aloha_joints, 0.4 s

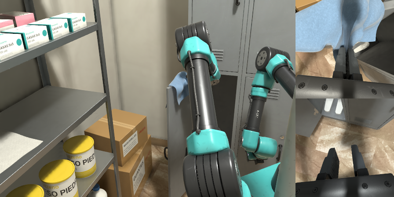R joints 18 69 131 17 -68 -18, 433 -336 592, 58 -22 -79, -35 -94 0, 28. L joints -33 63 86 -82 37 103, 747 -169 912, 61 5 -79, 9 -100 0, 3. Camera -443 561 1515, 83 -33 -44, -39 -92 -5
[-0.571, 1.100, 1.501, -1.439, 0.648, 1.795, 0.03, 0.322, 1.199, 2.293, 0.293, -1.179, -0.308, 0.30]

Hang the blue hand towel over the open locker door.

[-0.521, 1.150, 1.487, -1.578, 0.624, 1.887, 0.06, 0.322, 1.199, 2.294, 0.292, -1.179, -0.308, 0.30]
